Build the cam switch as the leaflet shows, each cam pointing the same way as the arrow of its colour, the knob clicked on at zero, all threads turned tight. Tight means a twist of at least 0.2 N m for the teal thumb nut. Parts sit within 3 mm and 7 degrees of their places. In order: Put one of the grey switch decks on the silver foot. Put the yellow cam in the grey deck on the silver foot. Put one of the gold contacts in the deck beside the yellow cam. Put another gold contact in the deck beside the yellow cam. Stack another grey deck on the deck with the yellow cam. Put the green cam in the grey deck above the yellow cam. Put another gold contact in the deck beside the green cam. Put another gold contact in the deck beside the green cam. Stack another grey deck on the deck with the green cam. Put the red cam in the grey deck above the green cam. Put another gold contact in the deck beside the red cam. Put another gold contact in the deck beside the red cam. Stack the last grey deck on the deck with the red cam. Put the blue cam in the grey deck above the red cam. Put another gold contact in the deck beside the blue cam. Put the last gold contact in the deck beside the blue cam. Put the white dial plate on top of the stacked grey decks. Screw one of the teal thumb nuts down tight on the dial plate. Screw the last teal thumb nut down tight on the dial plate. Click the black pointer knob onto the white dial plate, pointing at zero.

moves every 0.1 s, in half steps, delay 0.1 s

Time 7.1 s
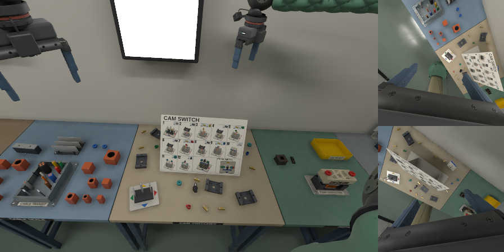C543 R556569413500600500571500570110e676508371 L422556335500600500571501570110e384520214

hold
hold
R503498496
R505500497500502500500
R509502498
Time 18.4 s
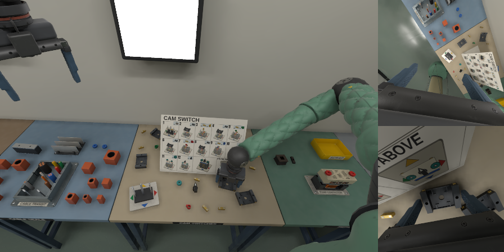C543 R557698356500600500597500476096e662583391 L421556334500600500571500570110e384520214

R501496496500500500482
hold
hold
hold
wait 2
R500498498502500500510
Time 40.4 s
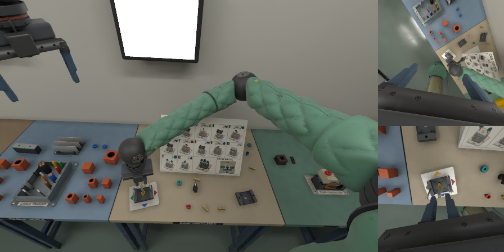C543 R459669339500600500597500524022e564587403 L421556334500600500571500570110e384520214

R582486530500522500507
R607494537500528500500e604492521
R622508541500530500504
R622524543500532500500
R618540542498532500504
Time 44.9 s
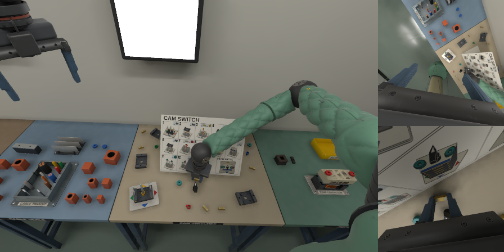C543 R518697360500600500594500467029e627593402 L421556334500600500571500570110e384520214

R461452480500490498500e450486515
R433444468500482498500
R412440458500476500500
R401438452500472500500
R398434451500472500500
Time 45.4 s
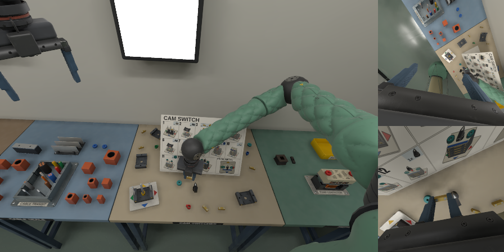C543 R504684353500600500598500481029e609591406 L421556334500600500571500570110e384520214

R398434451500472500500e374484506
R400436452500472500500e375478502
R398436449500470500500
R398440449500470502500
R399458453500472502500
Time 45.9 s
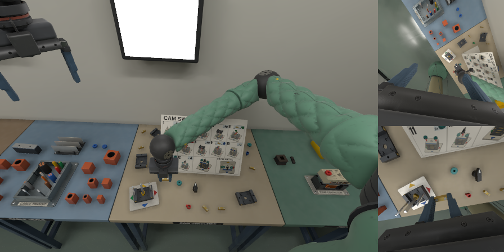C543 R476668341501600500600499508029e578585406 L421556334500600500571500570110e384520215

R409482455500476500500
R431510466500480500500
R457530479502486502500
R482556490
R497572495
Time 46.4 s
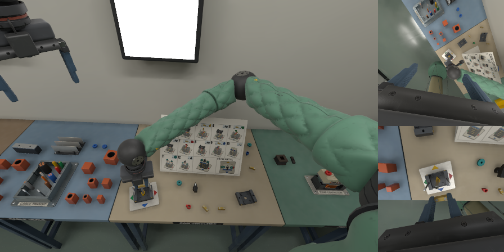C543 R457669333500600500597500525029e560589401 L421556334500600500571500570110e384520214

R504580499e490540488
R504574501e490536488
R504554501500500500500
R502536500
R502518498
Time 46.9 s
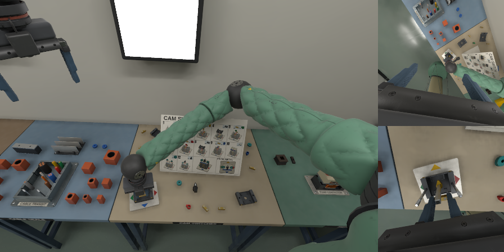C543 R457687333500600500597500525029e559597399 L421556334500600500571500570110e384520214

R503510496
R502502498
R502500500
hold
hold
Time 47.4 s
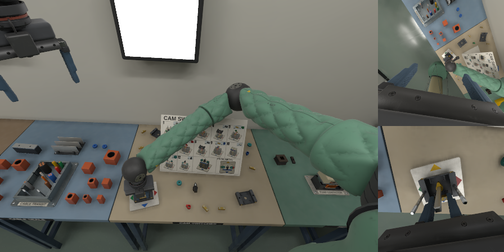C543 R457690333500600500597500525029e558598399 L421556334500600500571500570110e384520214

R502498498
hold
hold
hold
R504496501
R506496501
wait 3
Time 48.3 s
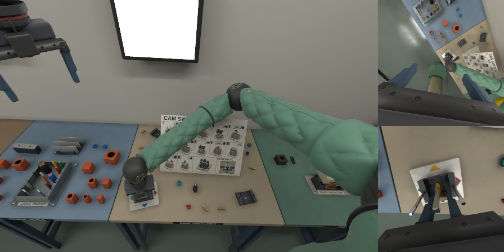C543 R458690333500600500597500525029e559598399 L421556334500600500571500570110e384520214

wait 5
R502502500
R500506500
R500510498
R502508498
R502508500
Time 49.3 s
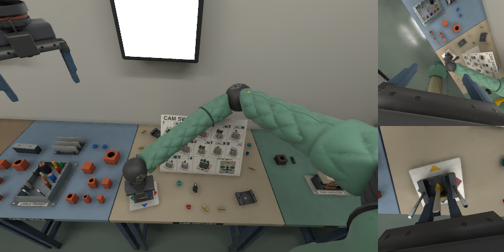C543 R458692333500600500597500525029e559599398 L421556334500600500571500570110e384520214

R502506500
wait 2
R502498498
hold
R502498498500500500510
R502498498500500500505
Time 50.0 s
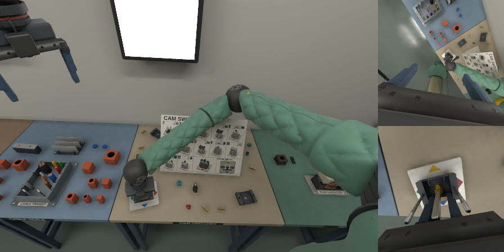C543 R458693333500600500597500525029e559600398 L421556334500600500571500570110e384520214

hold
hold
R502496500
R502486500
R502470498
R502442498
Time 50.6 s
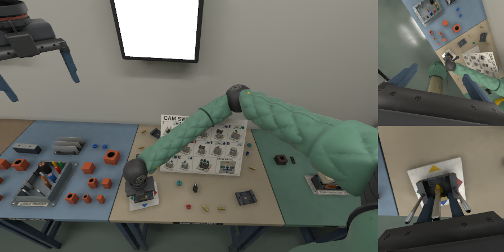C543 R458692333500600500597500525034e559598399 L421556334500600500571500570110e384520214

R502418498
R502400498
R502396500
R501416506
R498442520500498500500
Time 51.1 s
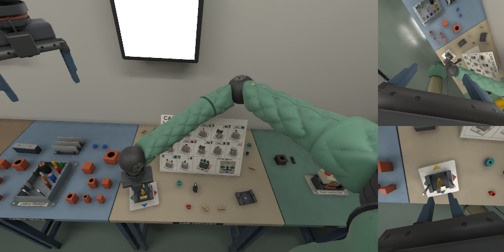C543 R458670333500600500597500525034e560587402 L421556334500600500571500570110e384520214

R493476544500492500500
R488502571500488500500
R483518598500484500500
R479524618500482500503e515494505
R479524628500480500500
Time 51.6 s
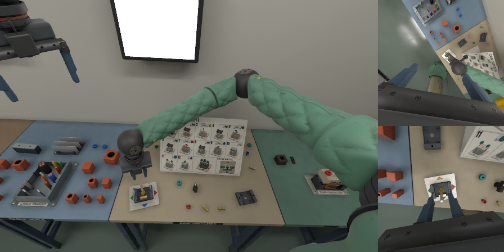C543 R454668350500600500594500534034e566584404 L421556334500600500571500570110e384520214

R477524628500480500500
R477524624500480500500
R475524626502480500500
R477524626502480500500
R477524624502480500500
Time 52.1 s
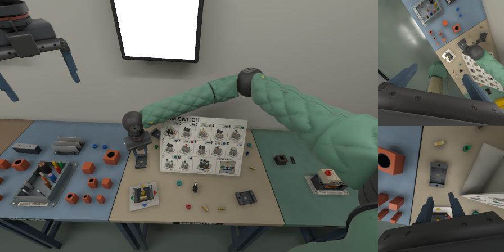C543 R448675384501600500586500551037e568584404 L421556334500600500571500570110e384520214

R477524624502480502503
R476524624502482502500
R476522624502482500500
R475522626502480500500
R476522622502480500500
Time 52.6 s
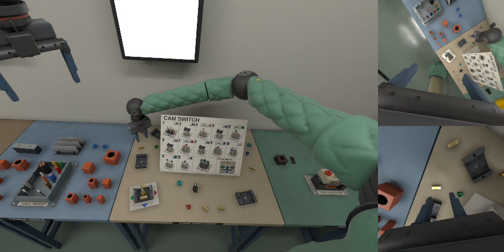C543 R441682417500600499576500565040e561588402 L421556334500600500571500570110e384520214

R477522614502482500500
R482518590502486500500
R487516565502488500503
R491518533
R498520512
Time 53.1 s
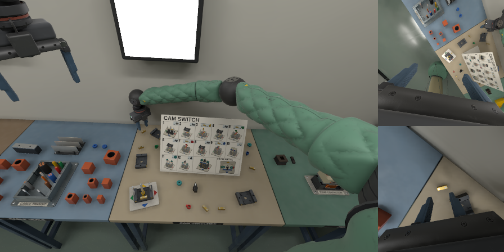C543 R437688442501600499566500575040e550592397 L421556334500600500571500570110e384520214

R500514500
hold
hold
hold
hold
R503512496
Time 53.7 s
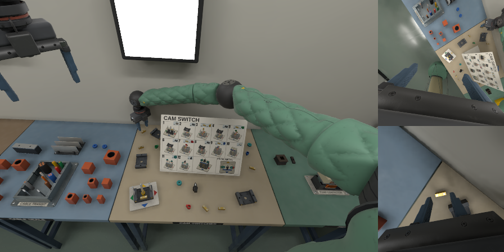C543 R436691443500600500566500575043e549594396 L421556334500600500571500570110e384520214

R503528495500498500500
R503536495
R500526498
R502516498
R503502496
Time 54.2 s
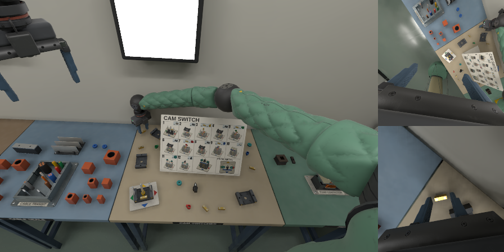C543 R436699443501600500565500576043e547598394 L421556334500600500571500570110e384520214

hold
R503494496500500502481
hold
hold
hold
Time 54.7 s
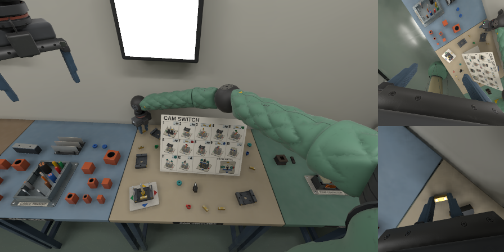C543 R437699442500600500565500576029e547598395 L421556334500600500571500570110e384520214

R500496498
hold
hold
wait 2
R502484498
R503470495
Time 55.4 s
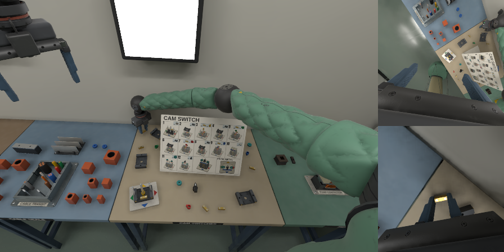C543 R436698442500600500565500576029e547597395 L421556334500600500571500570110e384520214

R507454477500504500500
R512448451500508498500
R515440423500514500500e521470516
R518438400500518500500
R525438387500520500500
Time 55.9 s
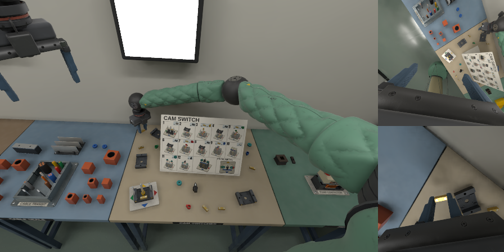C543 R439685428500600501572500569029e558588401 L421556334500600500571500570110e384520214

R523440382498520500500
R524446378498520500500
R523456374498520498500
R525470372498522498500
R526478369498522500500
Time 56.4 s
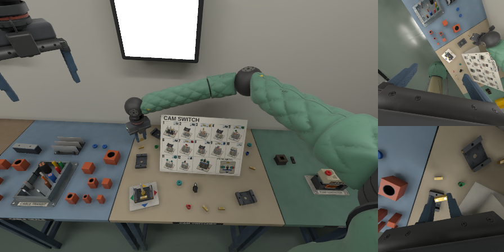C543 R445673397500600500583500555029e567582405 L421556334500600500571500570110e384520214

R526484367498522500500
R527484365498524500500
R526484369500522500500
R526484369500522500500e475506493
R522486378498520500500
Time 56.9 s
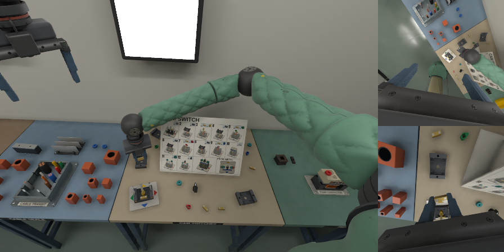C543 R451670363499600501593500537029e567583405 L421556334500600500571500570110e384520214

R520488388498520498500
R517494416498514498500
R512504441500510500500
R508532471
R506558489
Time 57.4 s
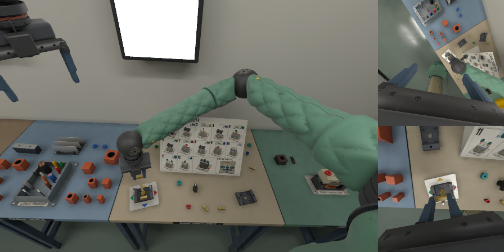C543 R455671343500600500597500526029e562586403 L421556334500600500571500570110e384520214

R504574499
R502576498
R502560498
R502538498
R502520500
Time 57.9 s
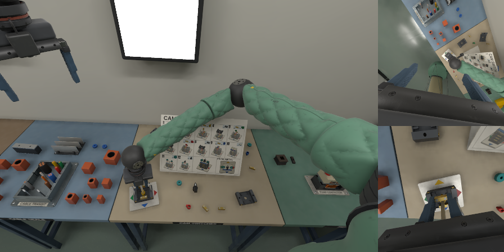C543 R455688343500600500597500526029e561595400 L421556334500600500571500570110e384520214

R502510498
R502504498
hold
hold
hold
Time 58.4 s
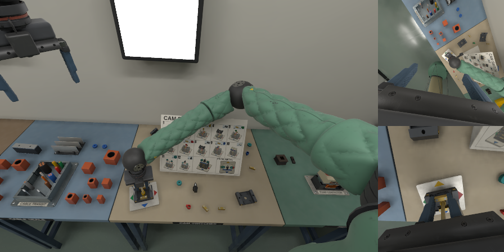C543 R455690343500600500597500526029e561596400 L421556334500600500571500570110e384520214

R502502500
R502508500
R502510498
R502508498
R502508498
R502508500
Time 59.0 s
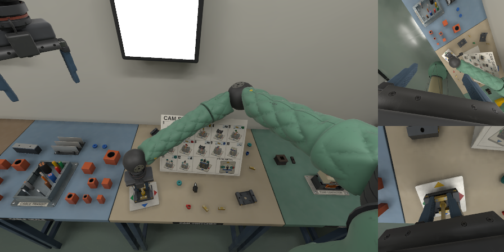C543 R455692343500600500597500526029e561598400 L421556334500600500571500570110e384520214

hold
hold
hold
R502500498500500500510
R502500498500500500505
hold
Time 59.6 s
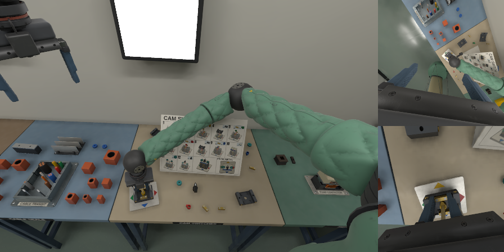C543 R455693343500600500597500526035e561598399 L421556334500600500571500570110e384520214

hold
R502492498
R502478498
R502454498
R502426500
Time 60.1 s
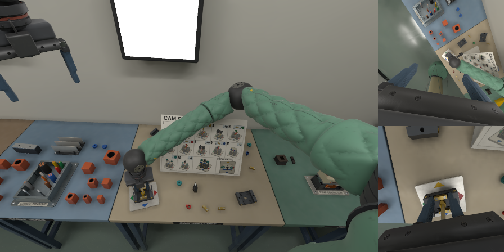C543 R455689343500600500597500526034e561596400 L421556334500600500571500570110e384520214

R502410498e498456510
R502410498e496454509
R502426502500502500500
R500456512500504500500
R498478532500506500506
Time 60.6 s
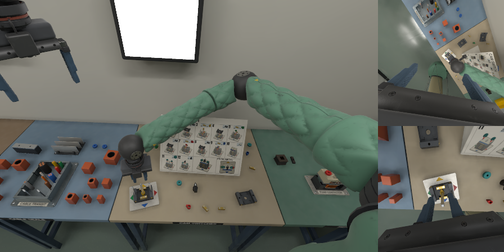C543 R455671344500600500597500525034e563586403 L421556334500600500571500570110e384520214

R492498562500512500500
R490510592500518500513
R488514612500522500500
R487516628500526500508
R486516634500528500500
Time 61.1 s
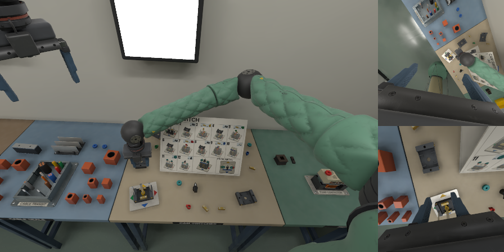C543 R451673369500600500600500509055e569586404 L421556334500600500571500570110e384520214

R484516631500526500507
R483516629502526500500
R483516627502526500507e479508494
R483516629502528500500
R488516630502528502510
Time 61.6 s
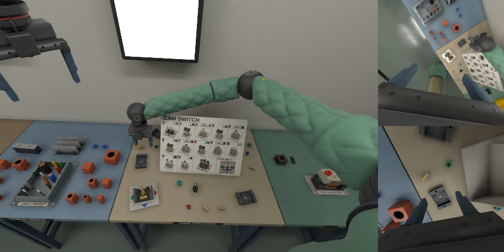C543 R447678404501600499599499484069e569587404 L421556334500600500571500570110e384520214

R501520627502530502500
R522522625502534500511
R546522607502536500500
R562522588502534500506
R558520558502528500500
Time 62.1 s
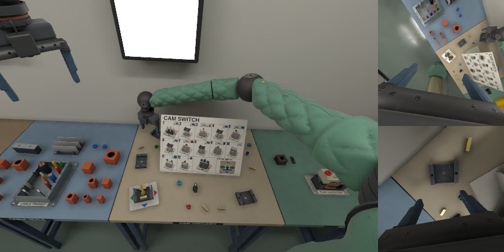C543 R454684433500600500590500456096e573590404 L421556334500600500571500570110e384520214

R542520535502520500500
R520522514
R505518503500502500500
R498508498
hold
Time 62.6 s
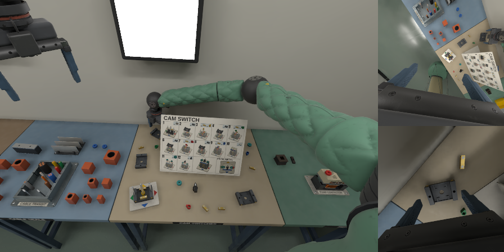C543 R460690438500600500585500448096e576592404 L421556334500600500571500570110e384520214

hold
hold
hold
hold
R501496494
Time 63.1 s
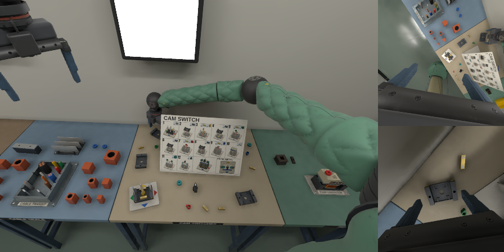C543 R460690438500600500586500448096e576592404 L421556334500600500571500570110e384520214

R499496494
hold
hold
hold
R501504496
R503514496
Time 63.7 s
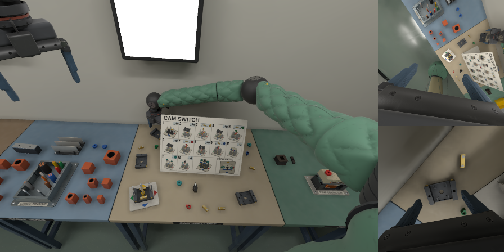C543 R460690438500600500586500448096e576593404 L421556334500600500571500570110e384520214

R503530496
R501536496
R499530494
R500518498
R502506498
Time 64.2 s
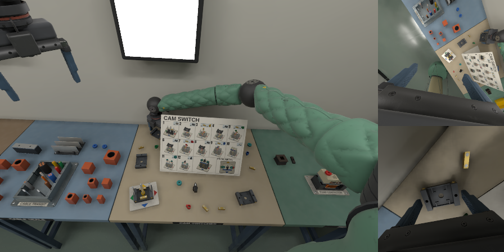C543 R460698437500600500586500448096e574596403 L421556334500600500571500570110e384520214

hold
hold
R501496496500500500482
hold
R500498498
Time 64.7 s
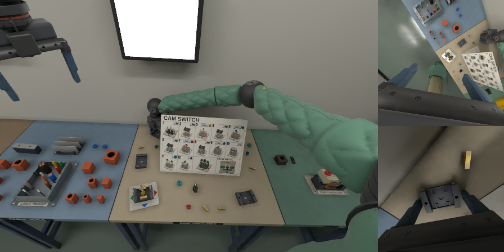C543 R460698437500600500586500448084e574597403 L421556334500600500571500570110e384520214

hold
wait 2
R501484496
R499470496
R486448487502494500500
R471432472500486500500
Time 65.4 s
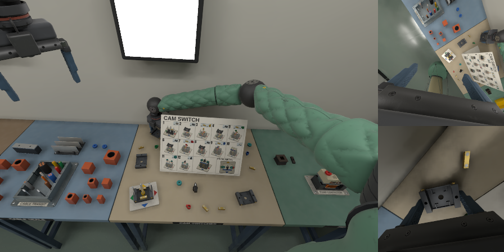C543 R459695437500600500586500448083e575594404 L421556335500600500571500570110e384520214

R452418454500478500500e452470497
R443412438500472500500
R447418418500470500500
R461430397500468500500
R486452383500470500500
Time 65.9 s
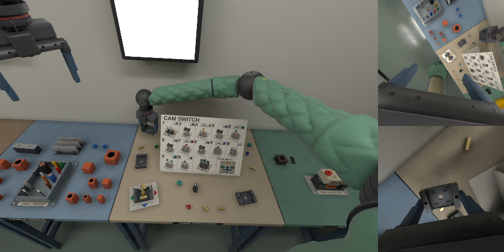C543 R447675422500600500595500469083e570585405 L421556334500600500571500570110e384519214

R506470375500474500500
R517482373498476500500
R520484367498476498500
R519486371498476498500e484500497
R520488369498476500500
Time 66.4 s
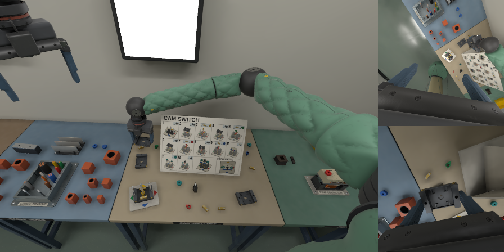C543 R449669390500600500600500492083e571583405 L421556334500600500571500570110e384520214

R519488371498476500500
R520486369500476500500
R520486367500476500500
R520486369500476500500
R516488387498480500500
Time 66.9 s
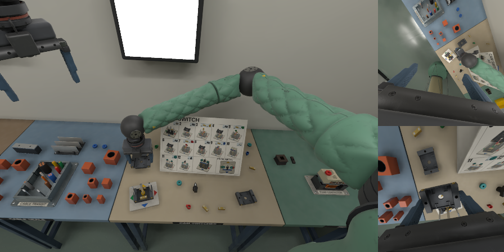C543 R454666356500600500599500514083e567583404 L421556334500600500571500570110e384520214

R514490407498484500500e460504488
R510500437498488500500
R507510463500492500500
R505514483
R503508495
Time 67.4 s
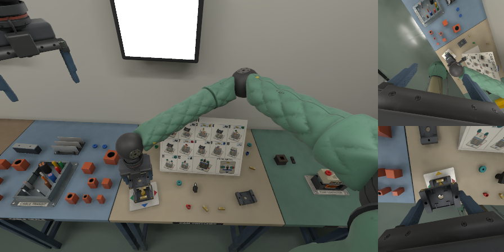C543 R456667338500600500597500526083e561584403 L421556334500600500571500570110e384520214

R502502500
R502500500
hold
R502498498
hold
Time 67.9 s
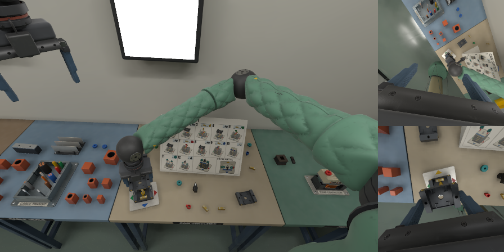C543 R456668338500600500597500526083e561585403 L421556334500600500571500570110e384520214

hold
hold
hold
R504498501
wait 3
R502504498
